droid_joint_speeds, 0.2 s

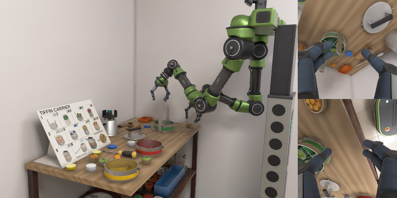R joints -33 -9 123 -34 -76 -136, 449 -72 925, 18 -1 -98, -96 23 -18, 66, tips 0 -42 145, 12 41 147, -12 40 146. L joints -18 25 110 -33 -101 -134, 608 113 1077, 14 -6 -99, 74 67 6, 59, tips 0 39 145, 12 -37 147, -12 -38 146. Torso joints 660. Base. Camera -259 1615 1342, 53 -83 -15, -84 -54 2

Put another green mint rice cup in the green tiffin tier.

[-0.35, 0.26, -0.14, -0.21, -0.52, 0.13, 0.48, 0.000, 0.000, 0.000, 0.000, 0.000, 0.000, 0.000, 0.000, 0.000, 0.28, -0.27, 0.66, 0.02, -0.12, -0.43, 0.53, 0.000, 0.000, 0.000, 0.000, 0.000, 0.000, 0.000, 0.000, 0.000, 0.000, 0.000, 0.000, 0.00]
